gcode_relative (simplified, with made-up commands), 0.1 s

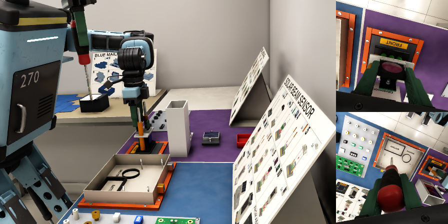R 384 -228 401, 2 1 -100, -57 82 0, 29. L 401 58 112, 0 1 -100, 0 100 1, 43. Base. Camera 723 -927 428, -21 94 -28, 98 19 -9

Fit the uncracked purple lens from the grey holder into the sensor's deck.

T1 G91 G1 X0.0 Y0.0 Z0.0 A0.0 B0.0 C0.0 S0.3
T2 G91 G1 X0.0 Y0.0 Z0.0 A0.0 B0.0 C0.0 S54.1
